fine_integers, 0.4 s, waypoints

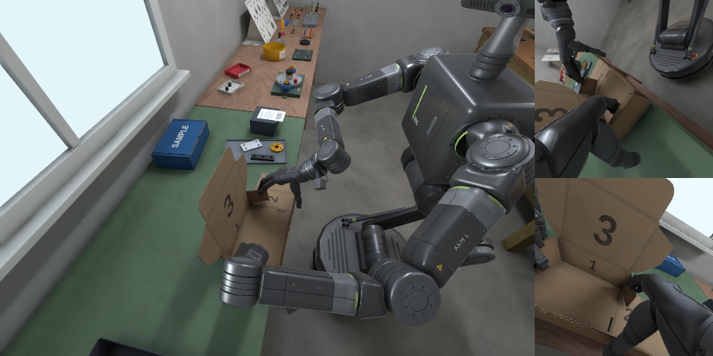R 475 160 869, 17 17 -97, 97 -19 14, 96, tips 15 -18 121, 21 111 121, 4 111 123, -13 111 119, -28 107 101. L 534 396 845, 28 4 -96, 29 95 13, 74, tips 15 -2 125, 24 -90 126, 6 -92 125, -10 -40 65, -21 -39 60. Base. Camera 457 626 1489, 8 -66 -74, -99 -12 0
47506,16049,86882,-23757,-19921,-3815,9600,1509,-1777,12053,2145,11062,12130,425,11073,12315,-1255,11114,11929,-2808,10651,10084,53369,39572,84532,4424,28293,1229,7385,1529,-229,12459,2423,-9021,12560,623,-9206,12517,-1029,-4006,6462,-2118,-3886,5980,0,0,0

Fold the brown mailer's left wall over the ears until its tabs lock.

47667,16091,86850,-23753,-19921,-3790,9600,1510,-1774,12071,2145,11075,12123,351,11063,12331,-1241,11107,11899,-2808,10951,9884,53530,39762,84361,4448,28367,1285,7340,1494,-163,12446,2323,-9021,12560,627,-9187,12516,-1070,-4038,6592,-2083,-3882,5983,4,10,3
